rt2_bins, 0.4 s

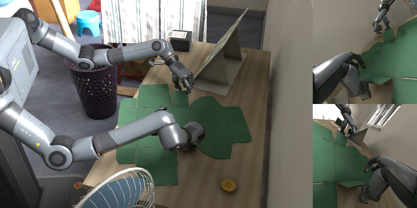R 722 -166 63, 20 21 -96, 62 73 29, 22, tips 15 19 106, 26 72 109, 6 44 75, -13 40 67. L 725 137 63, 20 -22 -96, -61 74 -29, 23, tips 15 -19 107, 26 -72 109, 6 -44 75, -13 -40 67. Base. Camera 565 -964 926, 2 76 -64, 100 -4 -2

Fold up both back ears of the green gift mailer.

0 133 173 120 121 134 78 207 129 129 128 128 128 128 128 128 128 128 128 128 132 84 120 136 134 178 209 130 126 127 128 128 128 128 128 128 128 128 128 128 128 128
